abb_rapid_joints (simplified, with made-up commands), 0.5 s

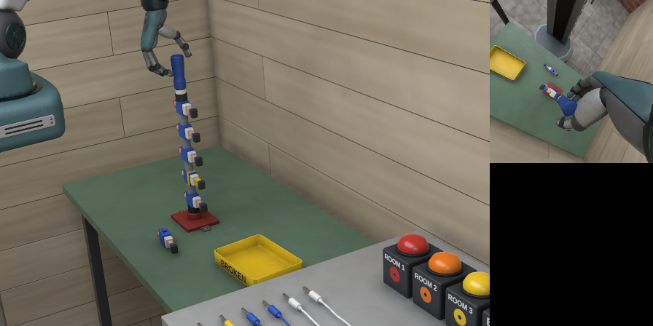R joints -32 38 93 49 -137, 537 262 1122, 59 -12 -80, -79 15 -60, 47, tips 15 16 124, 22 77 125, 4 78 125. Torso joints 832. Base. Camera -279 -1469 1600, 46 81 -37, 85 -52 -8
MoveAbsJ [-32.4,37.8,93.1,49.4,-136.8], v10, fine, tool0;
g_MoveTo 46.7;
Set_thumb [15.2,15.7,124.3];
Set_index [21.5,77.3,125.4];
Set_middle [3.9,77.5,125.2];
Set_torso [832.4];
Set_base [0.0,0.0,0.0];

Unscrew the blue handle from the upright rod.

MoveAbsJ [-31.8,43.8,82.1,54.1,-70.6], v100, fine, tool0;
g_MoveTo 50.9;
Set_thumb [15.1,13.4,124.3];
Set_index [21.6,79.7,125.4];
Set_middle [4.0,79.9,125.2];
